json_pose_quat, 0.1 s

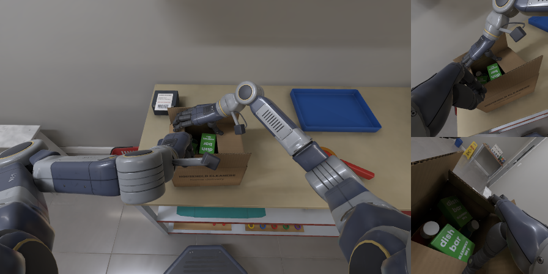R 519 20 191, 7 21 -98, -2 98 21, 96, tips 15 -36 107, 21 130 107, 4 130 108, -13 130 105, -30 123 86. L 358 38 287, 8 -21 -97, -100 -1 -8, 0, tips 13 -41 123, 22 -48 125, 4 -50 125, -13 -51 122, -28 -53 109. Base. Head -1 55. Camera 106 -1 747, 58 -1 -82, -1 -100 0
{"right": {"position": [0.519, 0.020, 0.191], "rotation": [0.034, -0.006, 0.994, 0.105], "gripper": 0.096, "thumb": [0.015, -0.036, 0.107], "index": [0.021, 0.130, 0.107], "middle": [0.004, 0.130, 0.108], "ring": [-0.013, 0.130, 0.105], "little": [-0.030, 0.123, 0.086]}, "left": {"position": [0.358, 0.038, 0.287], "rotation": [0.046, 0.704, -0.701, 0.103], "gripper": 0.000, "thumb": [0.013, -0.041, 0.123], "index": [0.022, -0.048, 0.125], "middle": [0.004, -0.050, 0.125], "ring": [-0.013, -0.051, 0.122], "little": [-0.028, -0.053, 0.109]}, "base": [0.000, 0.000, 0.000], "head": [-0.014, 0.952]}

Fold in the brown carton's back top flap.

{"right": {"position": [0.519, 0.011, 0.173], "rotation": [0.033, -0.008, 0.999, 0.040], "thumb": [0.017, -0.035, 0.107], "index": [0.021, 0.129, 0.107], "little": [-0.031, 0.126, 0.082]}, "left": {"position": [0.369, 0.029, 0.261], "rotation": [0.046, 0.704, -0.701, 0.104], "thumb": [0.014, -0.043, 0.122], "index": [0.022, -0.049, 0.125], "middle": [0.004, -0.049, 0.125]}}
